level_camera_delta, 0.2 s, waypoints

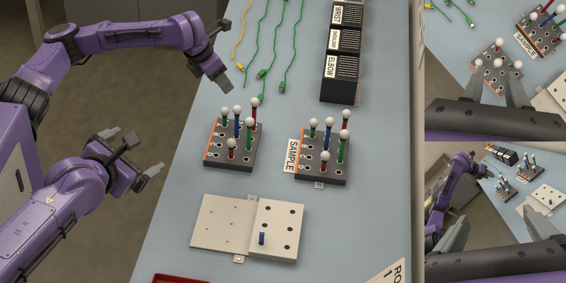R -143 852 891, 34 44 83, 78 37 -51, 94. L 22 1045 1347, 41 88 23, 47 1 -88, 38. Camera 1264, 0 68 73, 100 0 0

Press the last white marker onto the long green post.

done
